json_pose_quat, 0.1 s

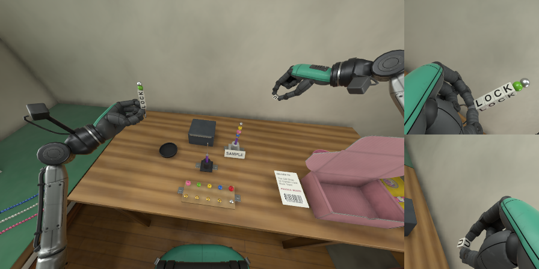R 579 -261 1038, 30 30 -90, 64 64 43, 3, tips 15 35 124, 16 59 125, 7 45 64, -10 42 57, -22 41 52. L 491 164 1041, 26 -97 0, -97 -26 1, 0, tips 18 -36 106, 19 -56 108, 6 -44 66, -10 -42 59, -21 -40 54. Base. Head 0 38. Camera 163 0 1281, 68 0 -73, 0 -100 0
{"right": {"position": [0.579, -0.261, 1.038], "rotation": [0.086, 0.373, 0.902, 0.201], "gripper": 0.003, "thumb": [0.015, 0.035, 0.124], "index": [0.016, 0.059, 0.125], "middle": [0.007, 0.045, 0.064], "ring": [-0.010, 0.042, 0.057], "little": [-0.022, 0.041, 0.052]}, "left": {"position": [0.491, 0.164, 1.041], "rotation": [0.431, 0.564, -0.429, 0.559], "gripper": 0.000, "thumb": [0.018, -0.036, 0.106], "index": [0.019, -0.056, 0.108], "middle": [0.006, -0.044, 0.066], "ring": [-0.010, -0.042, 0.059], "little": [-0.021, -0.040, 0.054]}, "base": [0.000, 0.000, 0.000], "head": [0.001, 0.663]}

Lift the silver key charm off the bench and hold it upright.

{"right": {"gripper": 0.000, "thumb": [0.016, 0.041, 0.123], "index": [0.016, 0.054, 0.124], "little": [-0.021, 0.040, 0.052]}, "left": {"position": [0.491, 0.164, 1.040], "thumb": [0.018, -0.039, 0.104], "index": [0.020, -0.053, 0.106]}, "base": [0.004, 0.061, 0.022]}
